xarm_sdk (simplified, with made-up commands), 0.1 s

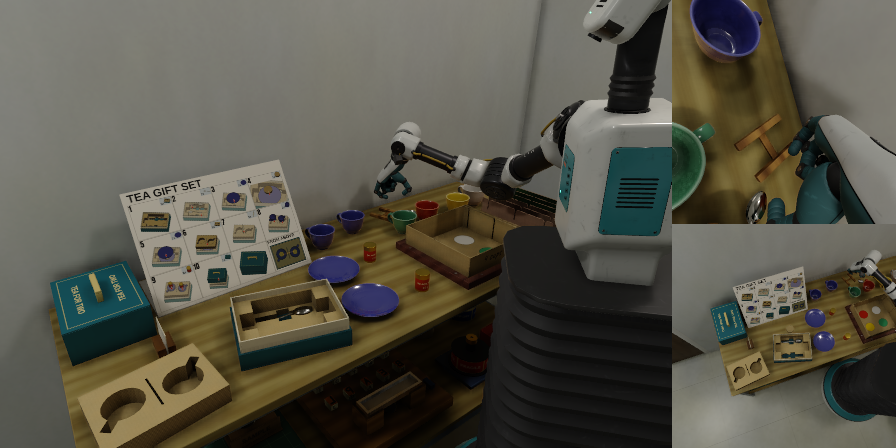R 467 -557 71, -34 -13 -93, 94 -12 -33, 32, tips 15 14 108, 15 80 109, 6 44 75, -9 40 66, -22 39 60. Base. Camera 289 892 673, 23 -87 -43, -97 -25 -3
arm.set_servo_cartesian([467.2, -556.8, 71.2, -160.7, 9.5, 85.8])
arm.set_gripper_position(287)
arm.move_thumb(15.2, 14.2, 108.4)
arm.move_index(15.4, 79.6, 109.4)
arm.move_middle(5.9, 43.7, 74.7)
arm.move_ring(-9.5, 39.9, 66.4)
arm.move_little(-21.6, 39.4, 59.7)
base.move(0.0, 0.0, 0.0)

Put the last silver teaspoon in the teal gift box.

arm.set_servo_cartesian([460.4, -557.3, 71.5, -157.9, 8.9, 76.7])
arm.set_gripper_position(285)
arm.move_thumb(15.3, 14.1, 108.4)
arm.move_index(15.4, 79.7, 109.4)
arm.move_middle(5.9, 43.7, 74.8)
arm.move_ring(-9.5, 39.9, 66.5)
arm.move_little(-21.5, 39.4, 59.8)
base.move(0.0, 0.1, 0.0)
